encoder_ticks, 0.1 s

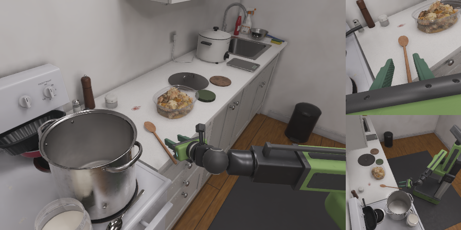R joints -77 98 -62 -62 76, 411 674 1019, 87 28 -41, 31 -95 1, 44. Torso joints 619. Camera -253 837 1602, 80 -19 -57, -18 -98 6
1172,98,1340,1341,2911,44,619

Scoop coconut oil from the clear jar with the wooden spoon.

1172,98,1341,1341,2911,44,591
